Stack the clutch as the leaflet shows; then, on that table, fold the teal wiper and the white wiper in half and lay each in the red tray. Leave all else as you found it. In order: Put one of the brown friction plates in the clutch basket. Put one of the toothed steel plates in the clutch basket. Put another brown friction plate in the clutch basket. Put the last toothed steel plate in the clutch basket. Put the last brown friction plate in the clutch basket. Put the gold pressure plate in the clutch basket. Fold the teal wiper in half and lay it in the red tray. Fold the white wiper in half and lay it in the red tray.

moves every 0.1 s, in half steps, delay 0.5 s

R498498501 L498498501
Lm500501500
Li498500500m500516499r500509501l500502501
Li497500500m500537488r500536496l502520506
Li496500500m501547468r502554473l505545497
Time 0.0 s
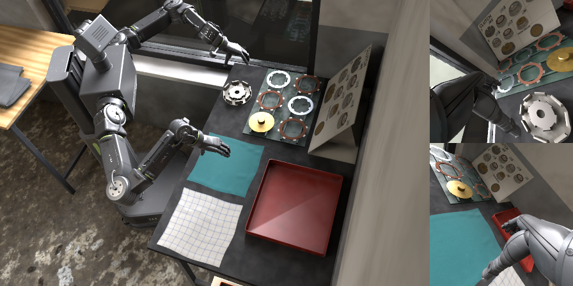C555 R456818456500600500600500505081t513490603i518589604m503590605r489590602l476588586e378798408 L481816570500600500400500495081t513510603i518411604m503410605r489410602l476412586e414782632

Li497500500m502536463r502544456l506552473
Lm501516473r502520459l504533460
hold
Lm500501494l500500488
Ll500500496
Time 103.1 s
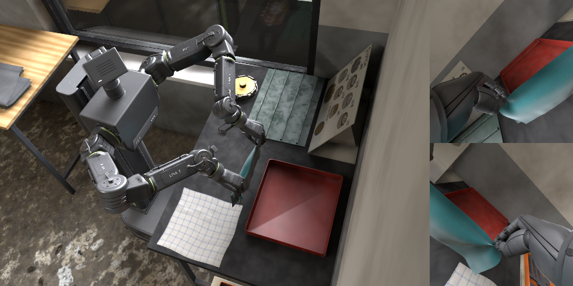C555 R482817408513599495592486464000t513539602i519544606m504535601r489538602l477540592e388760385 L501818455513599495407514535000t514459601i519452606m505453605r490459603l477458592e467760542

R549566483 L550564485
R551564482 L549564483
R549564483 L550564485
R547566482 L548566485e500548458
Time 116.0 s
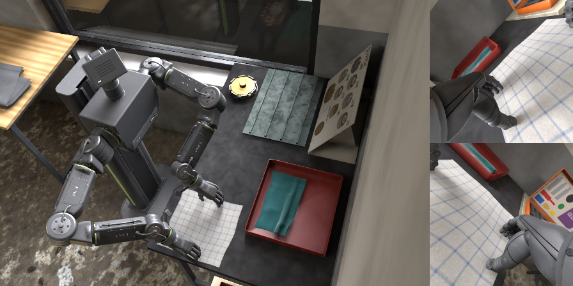C555 R427858375500600500593500462058t513504604i517574605m503576605r490575602l477576591e335787371 L447858423500600500408500538057t513495604i518427605m503425605r489426602l477426592e457789496

Rt500504500i500496500m500495500r500496500l500497500 Lt500496500m500505500r500504500
Rt500506500m500495500 Lt500498499i499500500m500501500r500505500l500503500
Rt501511498i500495499m500497499r500495500l500495500 Lt502482495i499508498m500506499r500506500l500505500
Rt503527491i500487496m500492497r500495500l500494500 Lt503468487i499516495m500509497
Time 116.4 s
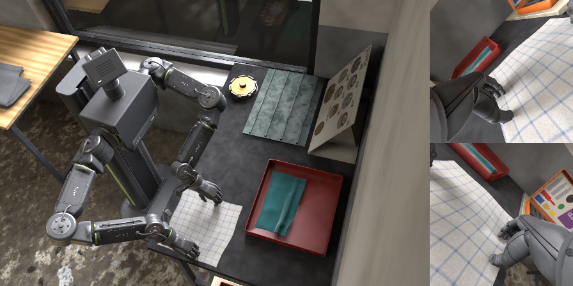C555 R427858375500600500593500462035t512515605i517560606m503564605r490560602l477561592e335787371 L447858423500600500408500538030t513483605i518443605m503439605r489441602l477441592e457789496

Rt505539482i499481492m501488495r500495500 Lt504465483i500518493m500510496
Rt503526488i499487495m500492497r500496500l500497500 Lt502481491i500511496r500503500l500503500
Rt501510496i500493498m500497500r500497500l500497500 Lt499518507i500493503m500494503r500496500l500496500
Rt501504499i501496499m500500501r500497500 Li500494502
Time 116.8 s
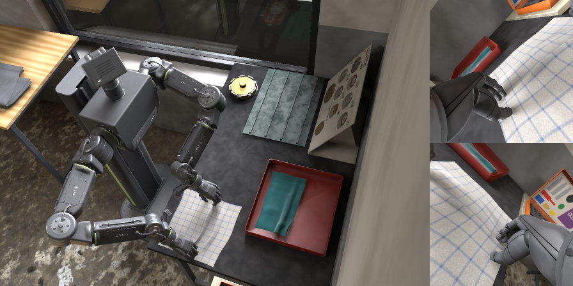C555 R427858375500600500593500462026t512518605i517555606m503557606r490555602l477557592e335787371 L447858423500600500408500538023t513479605i517444605m503444605r489446602l477444592e457789496

Rt501500501i501497500r500497500l501497500 Lm500493503
Rt500498501i500498500m500501501r500497500 Li500496501
Rt500496501i500499500l500498500 Lm500497500
Rt499496501i500499500m500501501 Lt500502500i500499500
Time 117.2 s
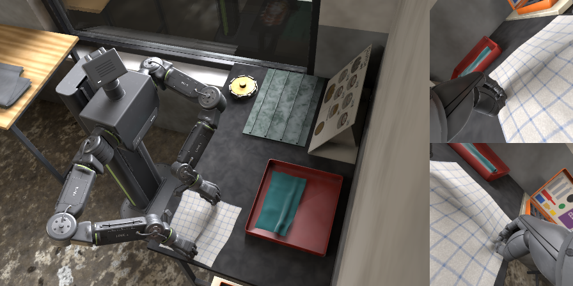C555 R427859375500600500593500462000t513536601i516547603m503549602r490549602l476551592e335787371 L447858423500600500408500538000t513456598i518452603m503453602r489450602l477448592e457789496

Rt499496501m500501501l500499500 Lt500502500
R501498502t501506499i500495499m500498500 Lt500495500i500505500m500504500r500505500l500505500
Rt503521491i499488495m500494498 L501498502t500496500i500504500
R503496503t505532481i499481491m500491496r500499500 L501498502500502500500t500495500i500505500r500505500l500506500
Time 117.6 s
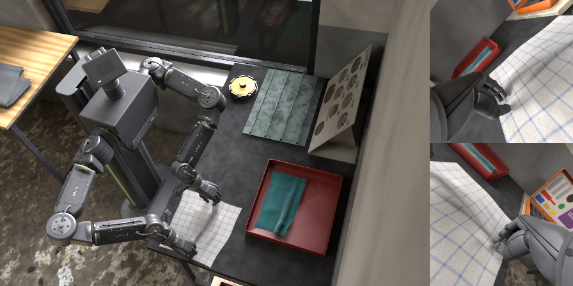C555 R427858375500600500593500462001t513535602i518547604m504549604r490546603l477548592e335787371 L447858423500600500408500538015t513474604i518446605m503447605r489445602l477444592e457789496

Rt505532479i499480490m500490496r500498500l500499500 Lt500495500i500506500m500505500r500505500l500506500
Rt505532479l500498500 Li500505500r500505500l500506500
Ri499478489m501491496r500498500 Lt500495500i500506500m500505500r500505500l501506500
Rt506531479i499477488r500498500l500497500 Lt500495500i500508499m500505500r500506500l501506500
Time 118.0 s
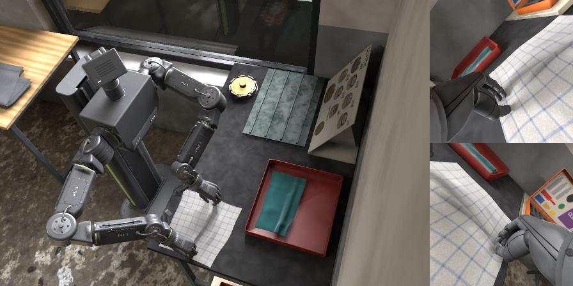C555 R427858375500600500593500462000t513534602i518546604m504548604r490545602l477546592e336787371 L447858423500600500408500538012t513472605i518448606m503448605r489449602l476447592e457789496

Rm501490496r500498500 Lt500495500i500507498m500505500r500506500l500506500
Ri498476488 Lt500495500i500507498m500505500r500506500
Rt506531479r500499500 Lt500494499m500505500
Rr500498500l500499500 Li500503499
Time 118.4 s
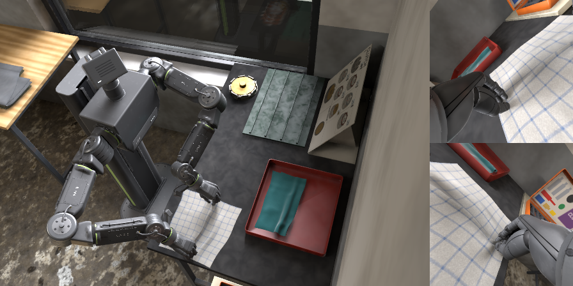C555 R427858375500600500593500462000t512538601i517547605m503546604r490543602l477545592e336787371 L447858423500600500408500539002t513468605i518453606m503453605r489454602l476454592e458789497

Ri498476487m503490495l500498500 Lt502481493i498510496m501504498
Rt507532478m503489495 Lt505465482i497518491m501508495
R501500502i498475487 Lt508456470i497524486m501511492
Lt508459472m501511493
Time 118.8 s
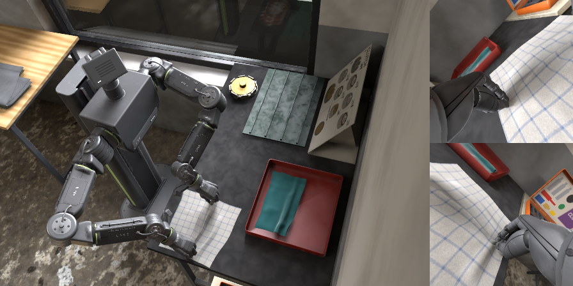C555 R427858375500600500593500462000t512538601i518546605m501545604r490541603l477543592e336787371 L447858423500600500408500539000t513465605i518457606m503458605r489460603l476460592e458789497

Lt508462473m502512493
Rm500488494r500499500
hold
Lt508464474
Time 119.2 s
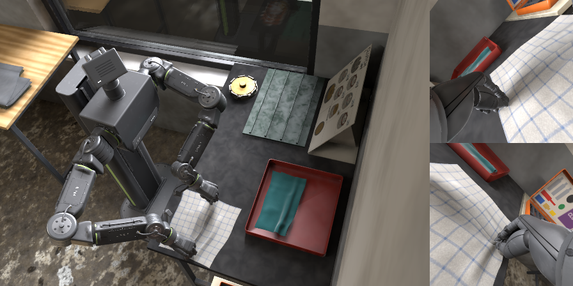C555 R427858375500600500593500462000t512539602i518546606m504546605r490540603l476541592e336787371 L447858423500600500408500539000t511459604i518459605m503460605r489462602l476460592e458789497

Ri498475487l500499500
hold
Rt508533477
R499494503 L499494503
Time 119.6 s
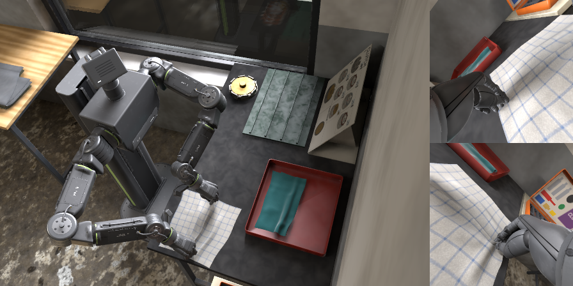C555 R427858375500600500593500462000t511539602i518545606m501545605r490539603l477541592e336787371 L447858423500600500408500539000t511455603i518459605m503460605r489462602l476460592e458789497

R499484503m504488494 L499484503
R499468503i497475486e498500501 L499466503e499472498
R499448503 L498446501e497452499
R499428504500500500500 L498428501t508466475e495438498
R499414504 L498414501e494428502
R499408504 L498410501t501509502i499500500m500498500r500496500l501496500e493428505
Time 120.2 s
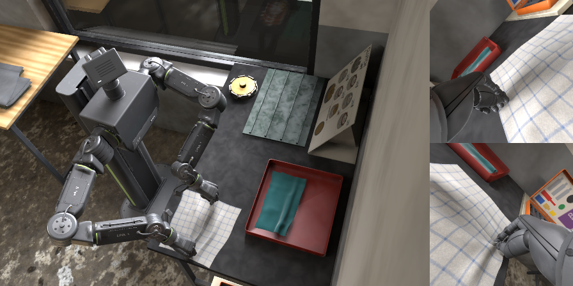C555 R428858375500600500593500462000t511539602i518544606m501545605r490539603l476540592e336787371 L447858423500600500408500539000t511454602i518459605m503460605r489462602l476460592e458789497

R499414504 L500416500i500499500e491434503
R499432504 L498432501t500509501i501500500e491448503
R501456504 L498456501t500501499i501504499m500501500
R501476502 L499476503t499501499i500504499m500500501
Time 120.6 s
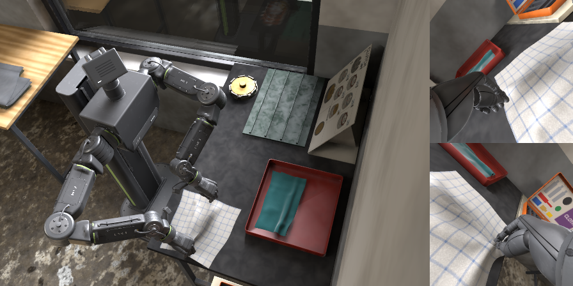C555 R428850375500600500593500462000t511539602i519544606m501545605r490539603l476540592e333787372 L447850423500600500408500539000t511454602i518459605m503460605r489462602l476460592e457780497

Lt499501499i500503499m500499500
Lt499504500i500501500m500498500
Lt499503500
Lt498501500m500499501
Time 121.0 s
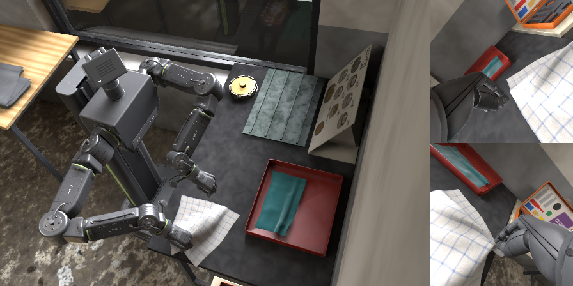C555 R428837375500600500593500462000t511539602i519544606m501545605r490539603l476540592e331785372 L447837422500600500408500539000t512458602i519456606m503460605r489458602l477456592e456771498

Lt498501500
hold
L497504499t498504500i500499500m499496501r500498500l499498500
L497516491t497517503i501488503m499486503r500491501l497489502
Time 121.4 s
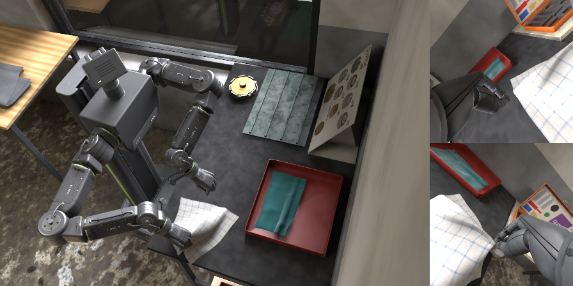C555 R428835375500600500593500462000t511539602i519544606m501545605r490539603l476540592e332785372 L447835422500600500408500539000t512459601i520458606m503460604r489458602l477456592e456770498

L495528480t497533502i501473502m499470502r499475501l497476501
L495536474t498537501i501472502m500469501r500474500l499474500e488538472
L496538472500498500500t500525499i500478499m501480499r501481499l503481498e489544474
L497540473t501512499i498486498m501489498r501489499l503490498e489552474
L497540478i498491498r500492499l502494498e490552478
L497538484t501501501i498493498
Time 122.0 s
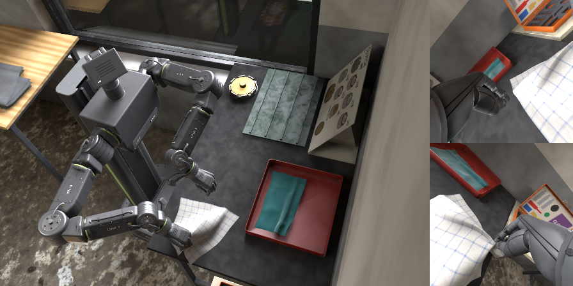C555 R428835375500600500593500462000t511539602i519544606m501545605r490539603l476540592e331785372 L446837421500600500408500539003t511467603i521451607m502452606r489453603l475450593e456772497

L497536491t501500501i499494498
L499534496i499496498
L497528499t501499500i500496498e499530498
Li500496498
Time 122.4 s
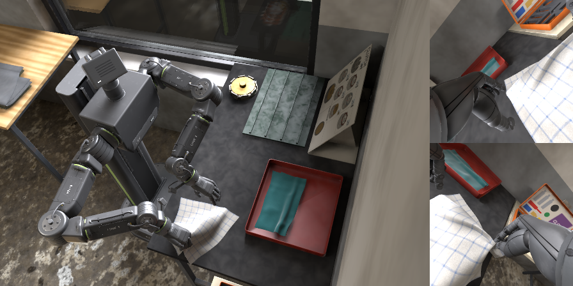C555 R428836375500600500593500462000t511539602i519544606m501545605r490539603l476540592e332785372 L446843417500600501408500538058t510498603i520428608m503426606r490428603l477426592e454779493

L499508503t501499501i500497498
Li500497498
Li500497498
Li500496498
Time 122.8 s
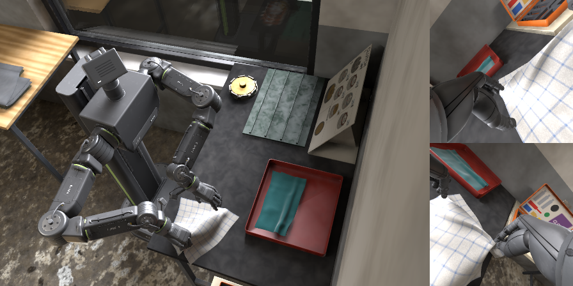C555 R428835375500600500593500462000t511539602i519544606m501545605r490539603l476540592e332785372 L446850415500600501408500538061t511498604i518425608m503424605r489424602l477422591e453784491

Li500496498
Li500496498
L499502503i500497498
L499514503i500497498
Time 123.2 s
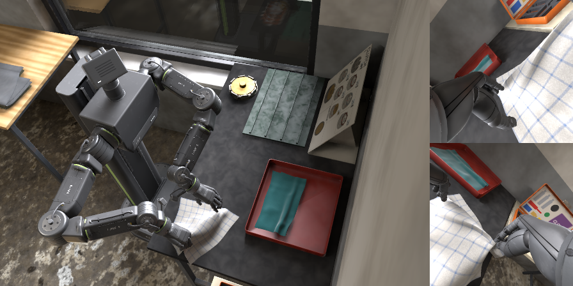C555 R428835375500600500593500462000t511539602i519544606m501545605r490539603l476540592e332785372 L446851415500600500408500538060t512497605i518425608m503424605r489424602l477422591e453786491

L499526503497500499500i500497498e497528499
L499532503i500496498e500536500
L499532503i500496498
L499528503i500496498
L499522503i500496498
Li500496498
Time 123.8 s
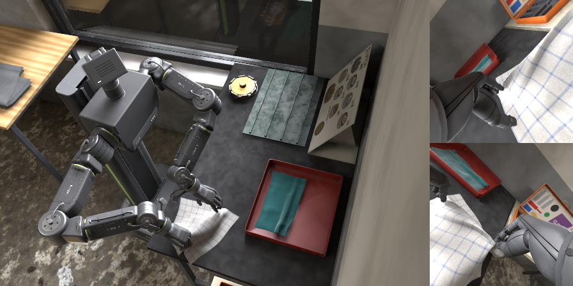C555 R428835375500600500593500462000t511539602i519544606m501545605r490539603l476540592e332785372 L446853415500600500408500538059t512497605i518426608m503424605r489424602l477422591e453787491

Li500496498
Li501496497
Li501495496
Li501495495
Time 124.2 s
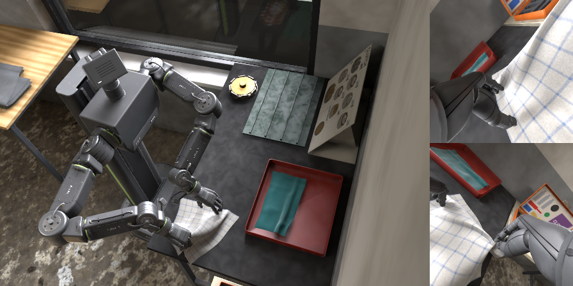C555 R428835375500600500593500462000t511539602i519544606m501545605r490539603l476540592e331786372 L446858415500600499408500538059t512497605i517425608m503424605r489424602l477422591e453792491

Lt501494500i500496498m501502500r500503500l500502501
Lt501479498i499507502m501507500r500504500l500504501
Lt502468495i499515503m501511499r500504500
Lt504458487i499524500m500516498r500504500l500504500
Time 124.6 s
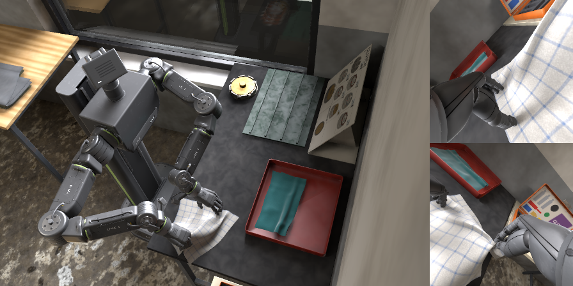C555 R428835375500600500593500462000t511539602i519544606m501545605r490539603l476540592e332786372 L446858415501600499408501538061t512497605i518423606m503424605r489424602l477422591e453792491

Lt504465484i500524496m500517497r500508500l500507500
Lt503477488i500524494m500515497r500511500l500510500
Lt497522510i501500500m500497502r500507500l500505500
Lm500498503l500502500
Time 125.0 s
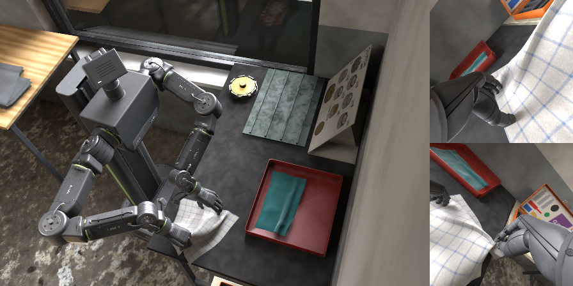C555 R428835375500600500593500462000t511539602i519544606m501545605r490539603l476540592e332786372 L446858415501600499408501538032t513474602i517428606m504432605r489428602l477427592e453792491

Lt497516509i500500501m500498502r500505500l500506500
Lt501486495i499510498m500505499r500509500l500510500
Lt504469484i499518494m500509497r500509500
Lt503477489i500513496r500507500l500506500
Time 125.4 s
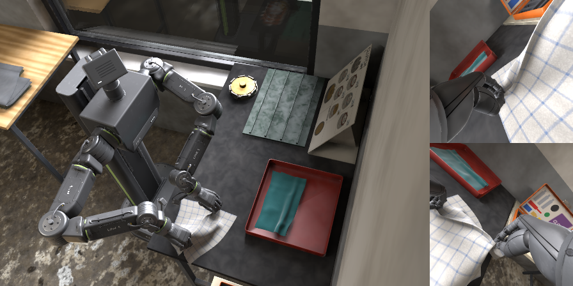C555 R428835375500600500593500462000t511539602i519544606m501545605r490539603l476540592e331786372 L446858415500600499408501538000t516453594i517445604m504446603r489437602l477435592e453792491

Lt499518505i501496502m500499502r500501500l500500499
Lt499515505i500495502m500499503r500504500l500505500
Lm500501502r500505500l500505500
L501496502t499504501m500503501
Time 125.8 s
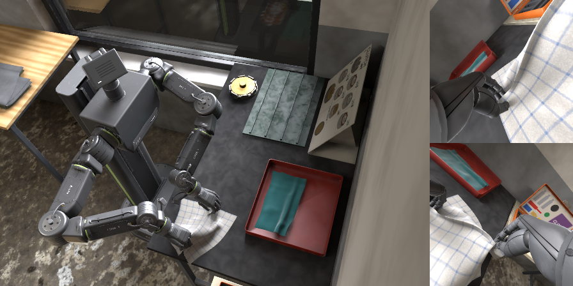C555 R428836375500600500593500462000t511539602i519544606m501545605r490539603l476540592e331786372 L446858415500600499408501538000t514460600i517449604m504447603r489445602l477444592e453792491

Lm500505500r500506500l500506500
L499498503m500505500r500505500l500505500
Lm500506500r500506500l500506500
Lm500505500r500506500l501506500
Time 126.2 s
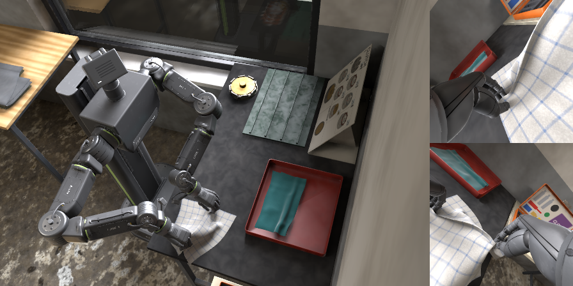C555 R428835375500600500593500462000t511539602i519544606m501545605r490539603l476540592e331786372 L446858415500600499408501538013t513472604i517445605m504449605r489451602l477449592e453792491

Lm500506500r500506500l501506500
Lm500506499
Li500501500r500500499l500501500
Lt502485495i500509498m500504497r500496500l500495500
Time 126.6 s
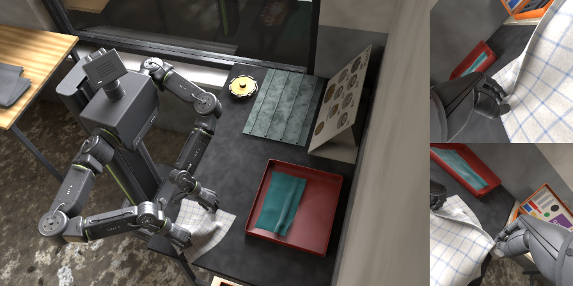C555 R428835375500600500593500462000t511539602i519544606m501545605r490539603l476540592e331786372 L446858415500600499408501538011t513472604i517444605m504454606r489457602l476456592e453792491

Lt504470486i500517494m501507495l500495500
Lt506462476i499522490m501510493l500497500
Lt504469479i499516492
Lr500501500
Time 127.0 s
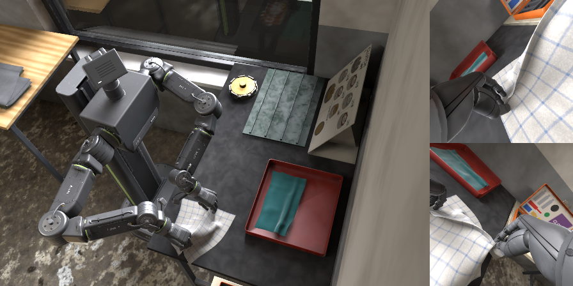C555 R428835375500600500593500462000t511539602i519544606m501545605r490539603l476540592e331786372 L446858415500600499408501538008t512472604i517444605m503460605r489461602l477460592e453792491

Lt502472481i491514494m501511494l500501500
Li491514494r500502500l500502500
Li493517493
Li497521491m502512494r500502500l500502500
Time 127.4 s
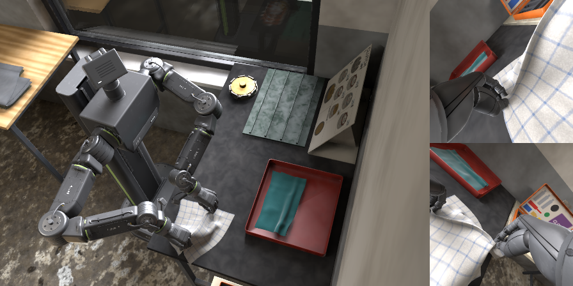C555 R428835375500600500593500462000t511539602i519544606m501545605r490539603l476540592e331786372 L446858415500600499408501538000t517460600i525452603m504461604r489457603l477456592e453792491

Lt505474482
Lt505474481m502513493
Lt505473480r500501499l500501500
Li495521490
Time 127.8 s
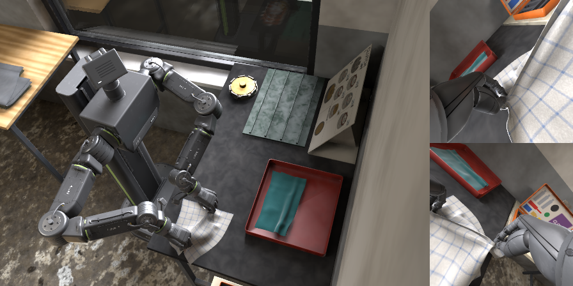C555 R428835375500600500593500462000t511539602i519544606m501545605r490539603l476540592e331786372 L446858415500600499408501538000t513457600i519450604m503460604r489459603l477458592e453792491

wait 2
L499492503
L499484503
L500468506e503476501
L501454510e504456505
L501440516t504472480e508442510
L500434525e509436514
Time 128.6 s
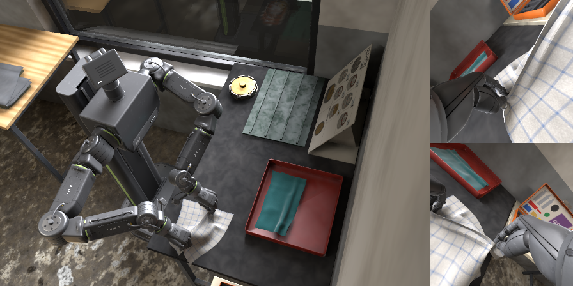C555 R428835375500600500593500462000t511539602i519544606m501545605r490539603l476540592e331786372 L446858415500600499408501538000t514457600i521451605m503461605r489461602l477459592e453792491

L502430531e508428518
L503428533r500501500l500501500e508428523
L502432531e506434523
L502438529e505448521
